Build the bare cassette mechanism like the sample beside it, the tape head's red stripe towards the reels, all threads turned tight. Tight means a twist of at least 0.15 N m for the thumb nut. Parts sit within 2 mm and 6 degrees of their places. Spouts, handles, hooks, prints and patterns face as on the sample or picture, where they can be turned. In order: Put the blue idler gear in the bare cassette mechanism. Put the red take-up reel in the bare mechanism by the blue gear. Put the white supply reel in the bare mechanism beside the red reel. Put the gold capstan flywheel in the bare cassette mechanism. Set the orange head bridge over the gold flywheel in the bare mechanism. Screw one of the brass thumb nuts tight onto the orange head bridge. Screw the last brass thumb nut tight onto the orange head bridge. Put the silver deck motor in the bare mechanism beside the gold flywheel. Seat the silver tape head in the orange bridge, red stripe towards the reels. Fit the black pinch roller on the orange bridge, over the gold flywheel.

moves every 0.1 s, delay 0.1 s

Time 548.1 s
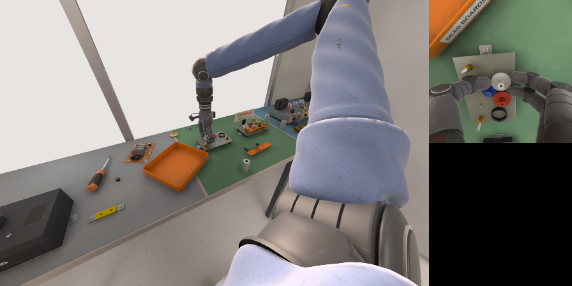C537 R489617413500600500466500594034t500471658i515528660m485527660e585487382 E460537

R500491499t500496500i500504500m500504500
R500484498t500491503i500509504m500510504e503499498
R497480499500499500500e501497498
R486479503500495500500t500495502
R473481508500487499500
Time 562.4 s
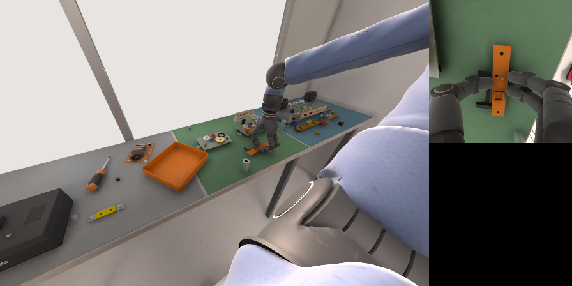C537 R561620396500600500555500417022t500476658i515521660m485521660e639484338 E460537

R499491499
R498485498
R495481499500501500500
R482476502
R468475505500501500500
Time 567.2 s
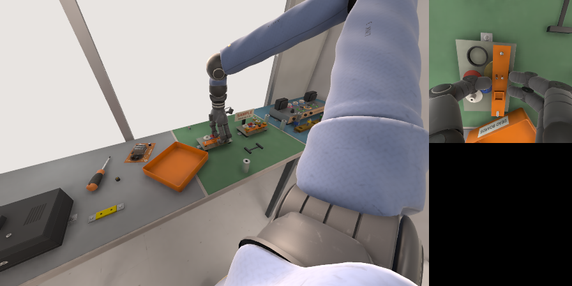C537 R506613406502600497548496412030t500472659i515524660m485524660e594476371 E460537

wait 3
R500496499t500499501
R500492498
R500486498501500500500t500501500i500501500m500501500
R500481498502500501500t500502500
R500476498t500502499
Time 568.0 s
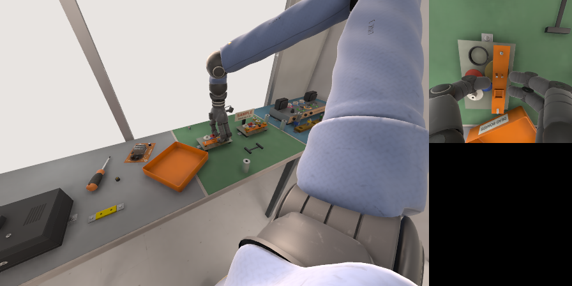C537 R506610406502600497548497412032t500470659i515525660m485525660e595475369 E460537

R500473498501500502500t500502499
R500478499502500501500
R500486499
R499493499500500500500
hold
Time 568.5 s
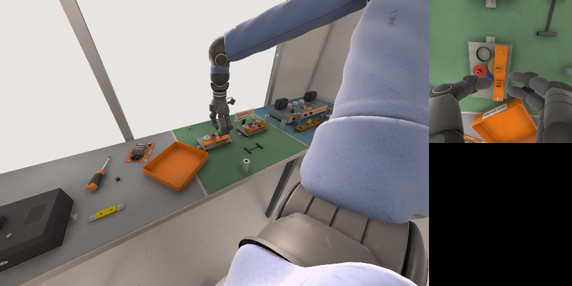C537 R506600406500600500548500412030t500473658i515525660m485525660e599471364 E460537

hold
hold
Rt500493508i500508507m500508507
Rt500474518i500528517m500528517
Rt500453519i500550518m500550518
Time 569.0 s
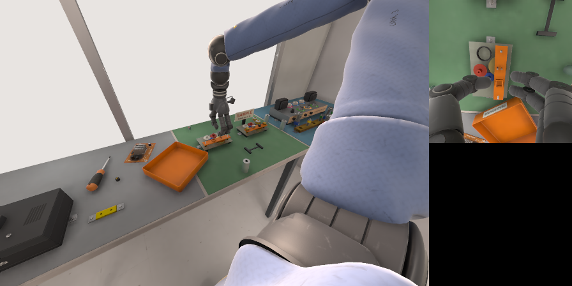C537 R506599406500600500548500412040t500468664i515531665m485531665e599471364 E460537

Rt500452510i500553509m500553509
Rt500466501
Rt500481497i500516498m500516498
Rt500491498
Ri500502499m500502499
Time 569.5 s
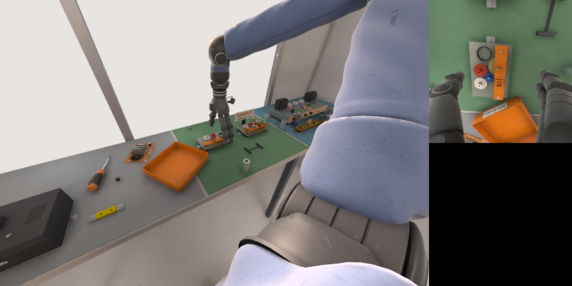C537 R506599406500600500548500412152t500411678i515590679m485590679e599471364 E460537

R501498498t500503499i500496499m500496499
R505496499t500511500i500488500m500488500
R511494500500499500500t500511500i500488500m500489500
R523493502500497500500t500510500i500489500m500489500
R535494505500496500500t500507499i500489499m500489499
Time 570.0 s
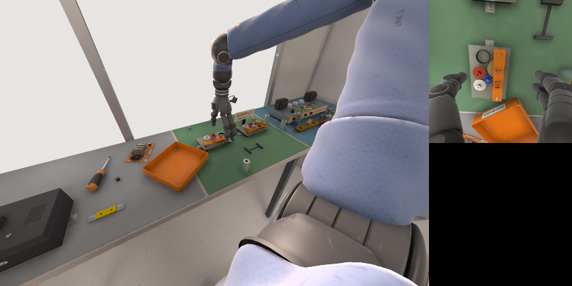C537 R510598406500600500549500413135t500420677i515578679m485578679e602472362 E460537

R549495507500496500500t500506499i500489499m500489499
R556497508501495499500t500506500i500489500m500489500
R559498508501494499500t500507500i500487500m500488500e535506474
R560498508500494499500t500508500i500487500m500487500e526494469
R562497509500494499500t500508500i500488500m500488500e525495469
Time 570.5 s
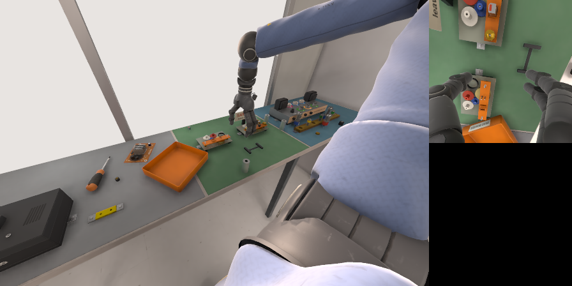C537 R536597411499600500557501418106t500431677i515559678m485560678e621477352 E460537

R564497510500494498500t500509500i500488500m500488500
R566498510500494498500t500509500i500488500m500488500
R567498510501494499500t500510500i500488500m500488500
R567497509501494499500t500510500i500488500m500488500
R567497509500494498500t500510500i500488500m500488500
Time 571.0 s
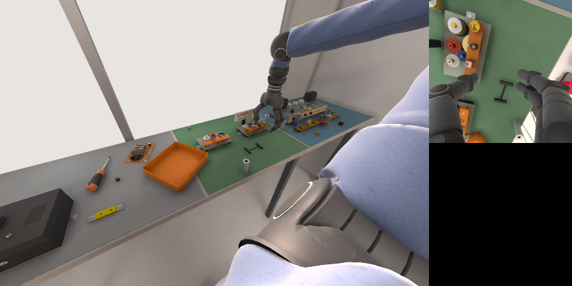C537 R571597417498600500566501425073t500445677i515541678m485541678e635477335 E460537

R566497510500494498500t500511500i500488500m500488500e506492481
R566497510501494499500t500512500i500488500m500488500e504493483
R567497510501494499500t500512500i500495500m500495500
R567497510501494499500t500512500i500496500m500495500e506501491
R566497510500494499500t500513500i500498500e507506495
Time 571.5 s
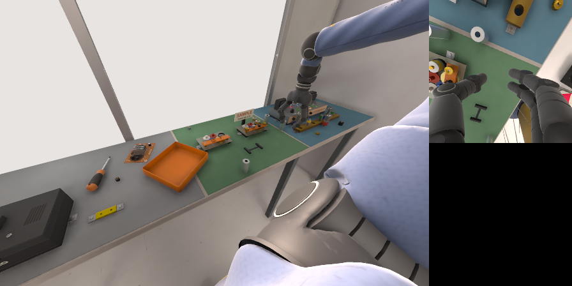C537 R606597423499600500574501433041t500463677i515526678m485526678e640474323 E460537

R566498510500494499500t500502499e504505499
R565500509501494498500t500502500e501502502
R564500509501494498500t500502500e499502506
R558505509501494499500t500506499i500498499m500497499
R549511508501495499500t500501500i500499500m500499500
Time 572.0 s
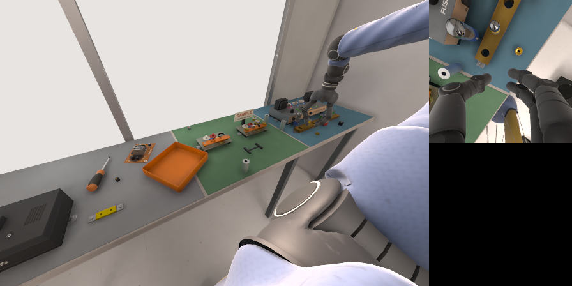C537 R640598429499600500581501442030t500471677i515524678m485524678e642475321 E460537

R536517505500496498500t500501500
R523519503500497498500t500503499i500497499m500498499
R512516501501498499500t500500501i500501500m500501500
R505511500t500502500i500499500m500499500
R501506499i500502501m500502501
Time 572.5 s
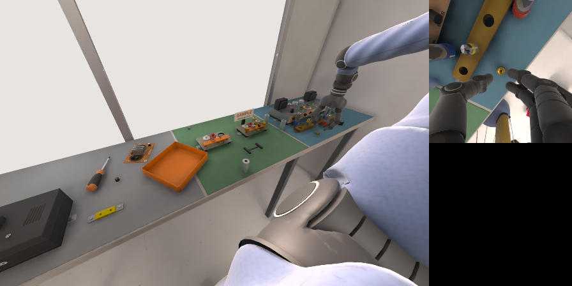C537 R655608431499600500585500447026t500474677i515522677m485522677e643480325 E460537

Rt500501500
R499500499
hold
hold
hold
R500503500
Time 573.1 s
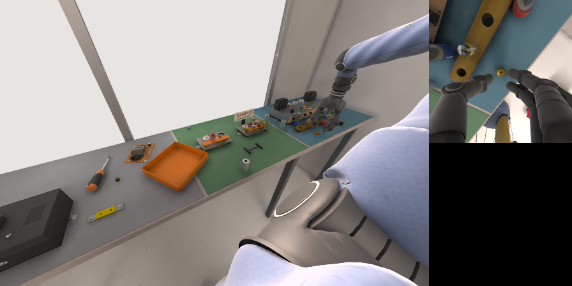C537 R655610431500600500585500447026t500475677i515524678m485523678e644481325 E460537

R499509502
R499514502
R500514501
R500510499
R500506498
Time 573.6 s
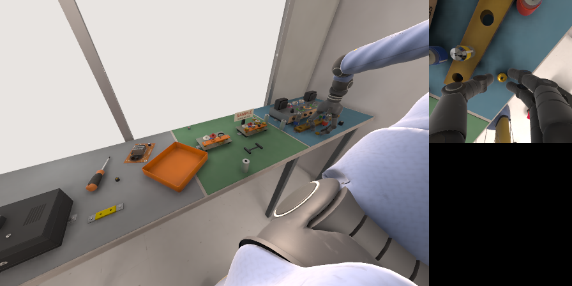C537 R655616432500600500585500447026t500475677i515524678m485523678e645484328 E460537

R499502498
hold
hold
Rt500504500i500496500m500495500
Rt500505500i500495500
Rt500505500i500495500m500494500
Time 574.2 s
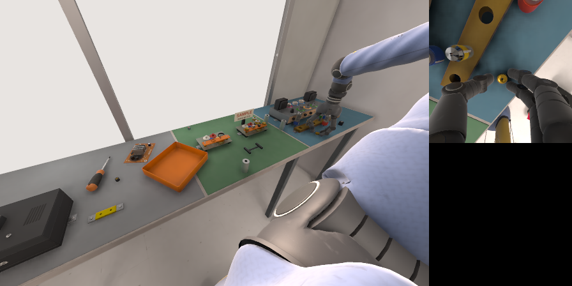C537 R655617432500600500585500447024t500476677i515523678m485523678e645485328 E460537

Rt500505500i500495500m500495500
Rt500505500i500495500m500494500
Rt500502500i500495500m500498500
Rt500499500i500494500m500500499
R500499499t500503499i500499499m500497499
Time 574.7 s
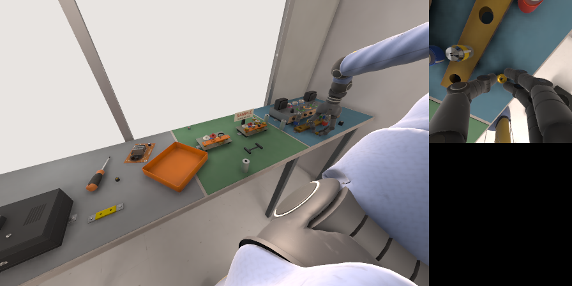C537 R655617432500600500585500447012t500482677i515516678m485517679e645485328 E460537

Rt500505498i500499499m500495499
Rt500506498m500496499
hold
Rt500504499i500498499
hold
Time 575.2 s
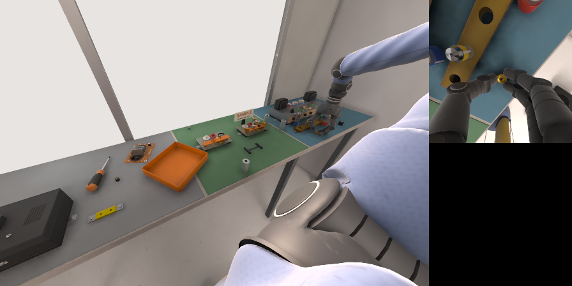C537 R655617432500600500585500447011t500482677i515515678m485516679e645485328 E460537

R500498499
R500495499
R499492499
R499485498
R497479498500499500500e498497501
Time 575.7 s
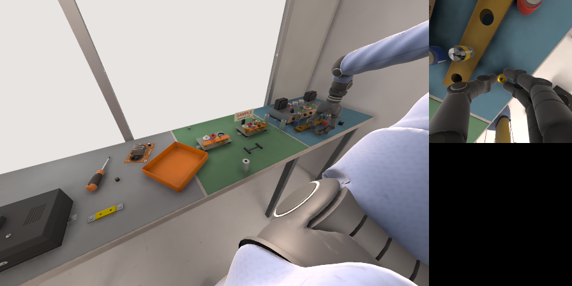C537 R654616432500600500585500447010t500482677i515515678m485516679e645484328 E460537

R488470496
R476464494500497500500
R459467490500492500500i500499500m500498500
R444476487500487500500t500502501i500498501m500498501
R436487485499481500500t500503501i500497501m500496501
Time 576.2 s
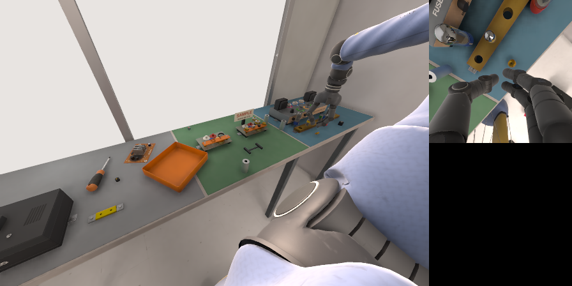C537 R641601429500600501589500454004t500486676i515513677m485513678e641476323 E460537

R434495485499477500500t500504500i500496500m500495500e491492502
R433499485499475501500t500505500i500495500m500495500
R438499486500476501500t500503499i500498499m500498499
R463499491500486501500t500503499i500498499m500498499
Rt500502499i500498499m500497499
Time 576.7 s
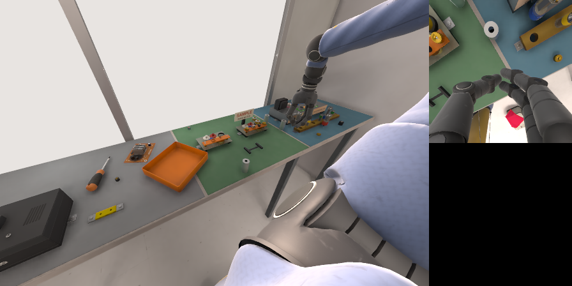C537 R608598422501600501600499493000t500491676i515508678m485507678e636468321 E460537

hold
hold
hold
R504498499
R510499500t500498500i500503500m500503500
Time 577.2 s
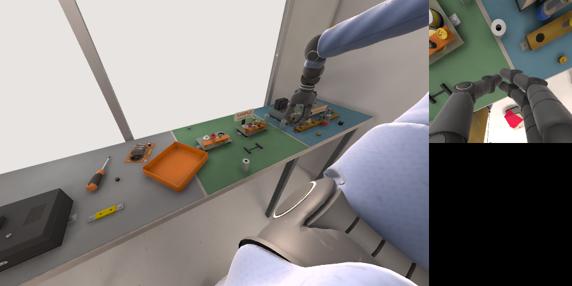C537 R608599422500600500600500494000t500492676i515507677m485506678e635468322 E460537

R520501502t500490501i500510501m500511501
R530504504500499500500t500485501i500515501m500514500
R541505507t500486500i500513500m500514500
R549506508500499500500t500492500i500508500
R553507509
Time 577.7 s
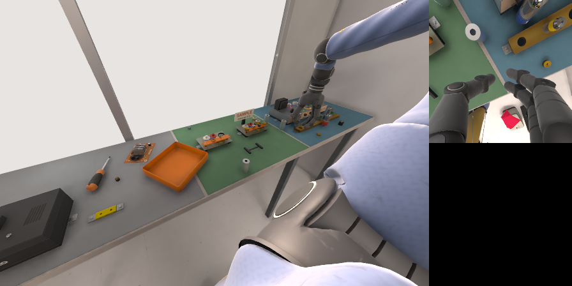C537 R624601425500600500600500495021t500477676i515521678m485520678e636469321 E460537

R552507509
R547507507501499499500
R540507506
R531507504
R523506503
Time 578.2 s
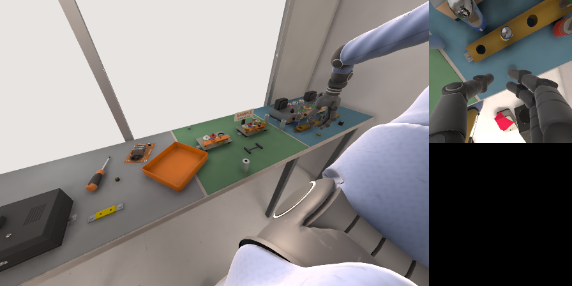C537 R648606430500600500600500496025t500475677i515523678m485523678e638473325 E460537

R514505501500499499500
R507504500
R502503499
hold
R500499499
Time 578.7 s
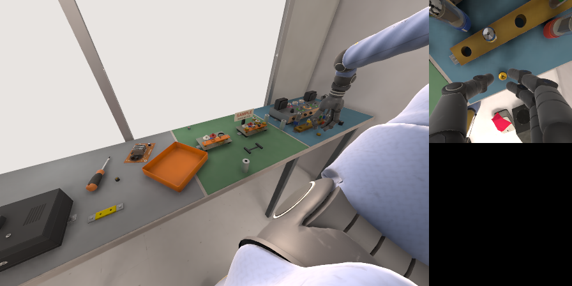C537 R654609431500600500600500497025t500475677i515523678m485523678e638475327 E460537

Re505509504
hold
hold
hold
R500504496
R501509493
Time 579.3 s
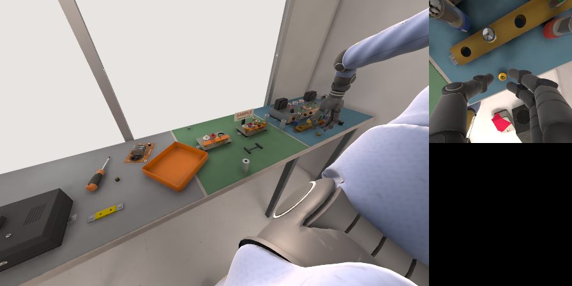C537 R654609431500600500600500497025t500475677i515523678m485523678e639476327 E460537

R501514493
R501515496
R500513498
R500508499
hold
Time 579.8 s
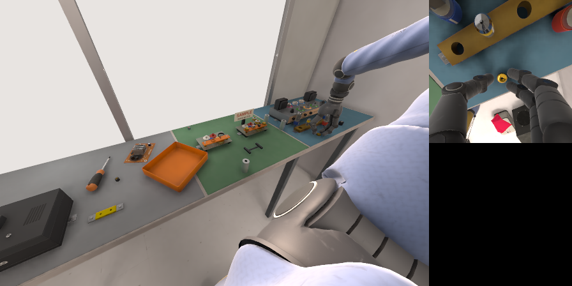C537 R654617429500600500600500497025t500475677i515523678m485523678e641479327 E460537

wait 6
R500498499
hold
hold
R500499499
hold
hold
Rt500504500i500497500m500496500
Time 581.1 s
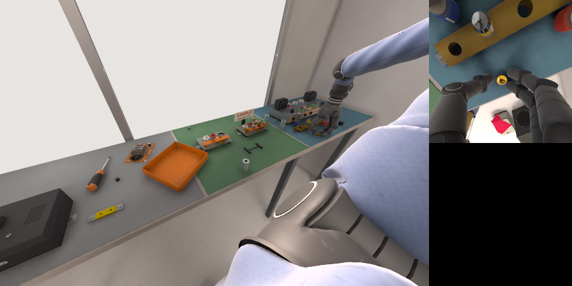C537 R655618429500600500600500497025t500475677i515523678m485523678e642480327 E460537

Rt500505500i500496500
Rt500505500i500496500m500495500
Rt500505500i500496500m500495500
Rt500505500i500496500m500495500
Rt500500499i500496500m500501500
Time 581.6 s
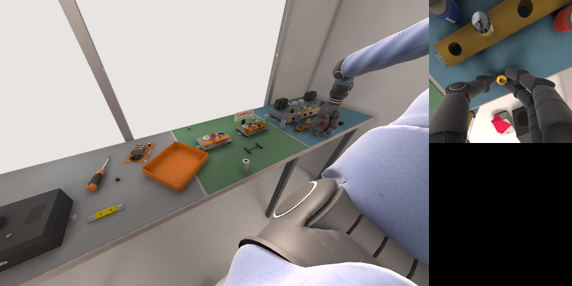C537 R655618429500600500600500497015t500481677i515518678m485519678e642480327 E460537

R500498499t500499499i500496500m500501499
Ri500496500
Ri500495500
Ri500495500
Rt500499500i500495500
